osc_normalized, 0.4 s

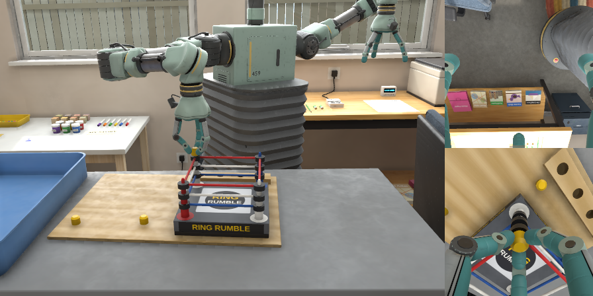R 405 -407 157, 1 0 -100, 25 97 0, 15, tips 0 -14 145, 14 8 145, -14 8 145. L 299 395 328, 0 -1 -100, 0 -100 1, 142, tips 0 82 147, 71 -41 147, -71 -41 147. Base. Camera 1346 -809 528, -83 43 -34, 47 88 -2

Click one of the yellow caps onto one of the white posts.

[0.001, 0.002, -0.058, 0.000, 0.000, 0.000, 0.71, 0.000, 0.007, -0.002, 0.000, 0.000, 0.000, 0.000, 0.000, 0.000, -0.004, 0.004, 0.000, 0.000, 0.000, 0.000, -1.00, 0.000, 0.000, 0.000, 0.000, 0.000, 0.000, 0.000, 0.000, 0.000, 0.000, 0.000, 0.000]
